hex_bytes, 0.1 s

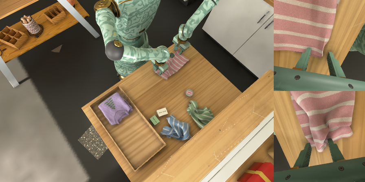R 136 987 508, 0 100 0, 67 0 -75, 42. L 290 994 674, 0 100 0, -67 0 75, 42. Base. Camera 1011, -1 94 34, 100 1 0

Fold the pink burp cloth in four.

8008007E6800800800E09800800800800800800E00800800800
